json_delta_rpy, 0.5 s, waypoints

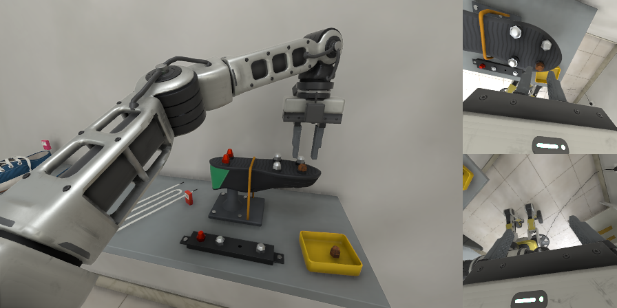R 301 -269 343, 0 0 -100, 0 -100 0, 110. L 548 166 199, 0 0 -100, 42 -91 0, 30. Base. Head 36 21. Camera 115 55 355, 75 55 -36, 59 -81 0

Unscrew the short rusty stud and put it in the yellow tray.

{"right": {"position": {"x": 0.1, "y": 0.1, "z": 0.0}}, "left": {"position": {"x": 0.6, "y": 0.4, "z": -27.0}, "rotation": {"roll": 0.0, "pitch": 0.0, "yaw": -1.8}}, "base": {"forward": -0.1, "left": 0.0, "turn_left": 0.0}}
